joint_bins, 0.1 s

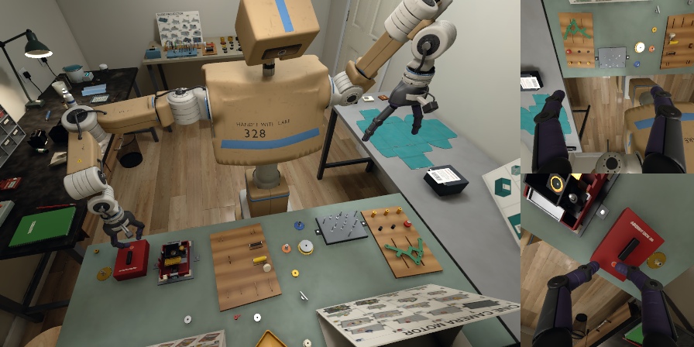R joints 88 89 -103 104 -74 -4 161, 247 -540 104, 0 1 -100, 57 -82 -1, 23, tips 0 -20 146, 0 19 146. L joints 166 27 -130 104 -85 62 -125, 298 282 478, 0 0 -100, 0 -100 0, 126, tips 0 75 146, 0 -74 147. Torso joints 581. Base. Camera 773 -180 888, -69 13 -71, 20 98 -1

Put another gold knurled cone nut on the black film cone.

125 133 129 108 132 134 130 46 128 128 128 128 128 128 128 128 128 128 128 128 128 255 128 128 128 128 128 128 128 128 128 128
